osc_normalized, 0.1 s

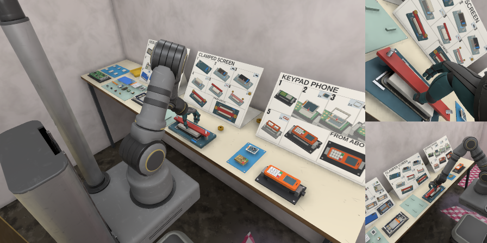R 432 200 52, 1 -7 -100, 100 -3 1, 46, tips 13 10 105, 20 68 106, 6 69 106. Base. Camera -132 -418 680, 51 62 -59, 72 -68 -9

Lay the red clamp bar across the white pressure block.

[0.005, 0.003, 0.000, 0.000, 0.000, 0.000, -0.14, 0.000, 0.000, 0.000, 0.000, 0.000, 0.000, 0.000, 0.000, 0.000, 0.000, 0.000, 0.000]
